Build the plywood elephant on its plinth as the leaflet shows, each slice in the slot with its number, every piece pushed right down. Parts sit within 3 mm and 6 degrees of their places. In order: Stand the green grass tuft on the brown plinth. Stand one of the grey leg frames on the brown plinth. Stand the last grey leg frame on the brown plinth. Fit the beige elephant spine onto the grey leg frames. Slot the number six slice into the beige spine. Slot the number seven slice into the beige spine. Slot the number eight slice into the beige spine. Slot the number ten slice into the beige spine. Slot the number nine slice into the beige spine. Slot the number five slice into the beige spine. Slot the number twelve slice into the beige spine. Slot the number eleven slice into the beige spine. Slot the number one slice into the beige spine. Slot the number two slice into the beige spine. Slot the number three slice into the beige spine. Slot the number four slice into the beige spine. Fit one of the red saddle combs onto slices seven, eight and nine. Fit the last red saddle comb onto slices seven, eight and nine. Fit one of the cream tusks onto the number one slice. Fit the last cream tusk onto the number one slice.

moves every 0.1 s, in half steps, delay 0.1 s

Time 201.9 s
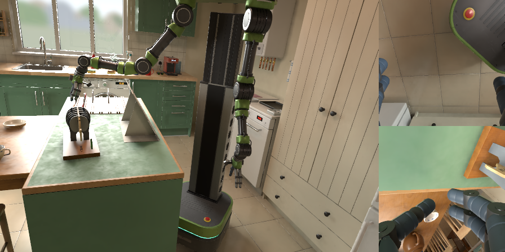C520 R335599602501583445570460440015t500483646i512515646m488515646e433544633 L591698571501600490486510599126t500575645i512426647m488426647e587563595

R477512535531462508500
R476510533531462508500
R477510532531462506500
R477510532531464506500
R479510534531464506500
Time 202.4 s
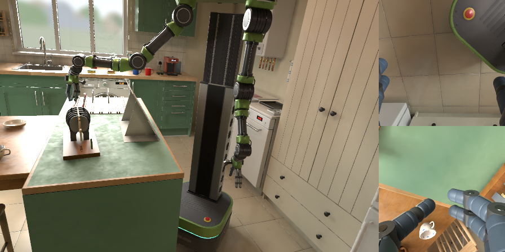C520 R330602609510594466586475455015t500483646i512515646m488515646e425538631 L591698571501600490486510599126t500575645i512426647m488426647e587563595

R479510534529464504500
R480512532531464503500
R482510531528466502500
R486508527525470502500
R490506522520476502500
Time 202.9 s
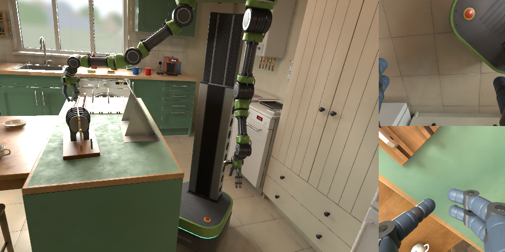C520 R325605616514598489595484475015t500483646i512515646m488515646e419531630 L591698571501600490486510599126t500575645i512426647m488426647e587563595

R494504515514484501500
R498500510508490501500
R500498506504496502500
hold
hold
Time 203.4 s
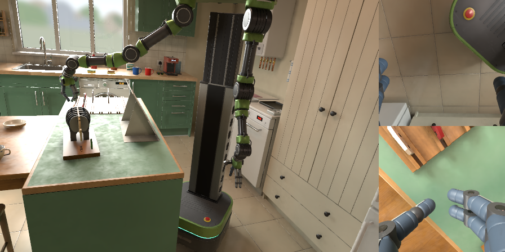C520 R324606618514599497597486481015t500483646i512515646m488515646e417529629 L591698571501600490486510599126t500575645i512426647m488426647e587563595

hold
B499499501
B495497502
B489493505
B483490508
B478486511
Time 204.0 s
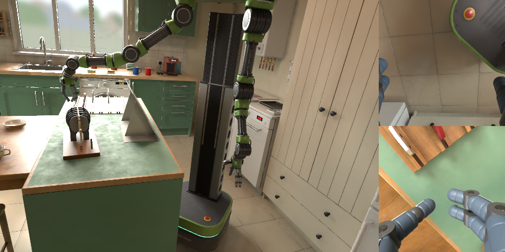C520 R324606619514599498597486482015t500483646i512515646m488515646e417529632 L591698576502600491485509598126t500575645i512426647m488426647e587563601

B473482513
B467478516
B462476518
B458473521
B454470523
